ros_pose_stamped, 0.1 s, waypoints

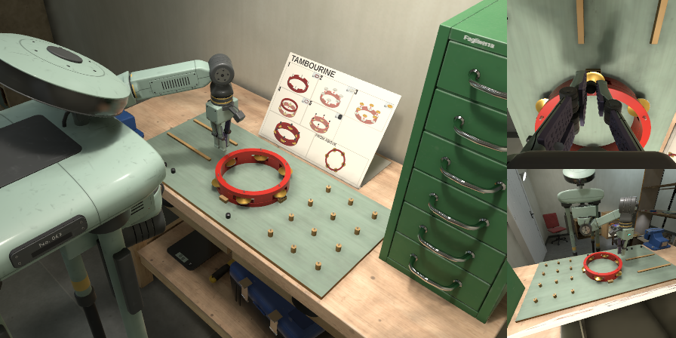R 633 141 99, 0 1 -100, 100 1 0, 12. Base. Camera -160 -754 929, 57 55 -62, 70 -71 1
pose: {position: {x: 0.6332, y: 0.1412, z: 0.0988}, orientation: {x: -0.704, y: -0.710, z: -0.004, w: 0.001}}
gripper: {position: 0.0118}
base: {forward: 0.0000, left: 0.0000, turn_left: 0.000}

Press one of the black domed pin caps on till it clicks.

pose: {position: {x: 0.6380, y: 0.1220, z: 0.0918}, orientation: {x: -0.706, y: -0.708, z: -0.004, w: -0.002}}
gripper: {position: 0.0000}
base: {forward: -0.0007, left: 0.0001, turn_left: 0.000}
